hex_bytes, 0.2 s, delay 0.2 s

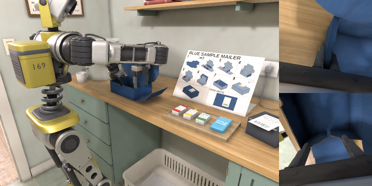R 1 358 1062, -2 100 -1, 71 2 70, 82. L -134 415 1239, 31 90 30, 69 1 -72, 9. Base. Camera 1304, -1 36 93, 100 2 0

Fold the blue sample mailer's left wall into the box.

8008008008008008004087DC7FE84F80D80780AF04800800800
